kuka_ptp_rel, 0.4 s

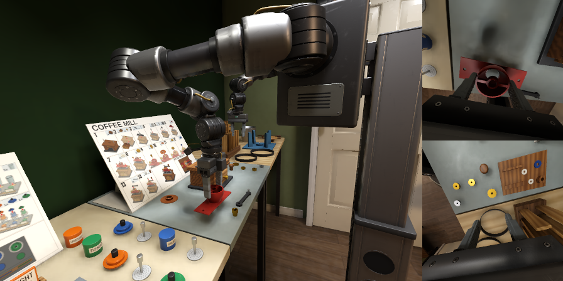R joints 107 39 -124 105 -64 7 -125, 511 -310 1032, 0 0 -100, 99 15 0, 54. L joints 85 28 -118 135 -70 -24 20, 329 208 935, 0 0 -100, 10 -100 0, 67. Torso joints 855. Base. Camera -33 698 1227, 58 -79 -19, -81 -59 -4

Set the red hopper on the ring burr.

R: PTP_REL {A1 0.04, A2 -0.07, A3 0.04, A4 0.13, A5 -0.06, A6 -0.03, A7 0.18}
L: PTP_REL {A1 15.88, A2 -3.87, A3 2.81, A4 4.02, A5 2.02, A6 15.29, A7 8.39}
L: GRIP(58.6)
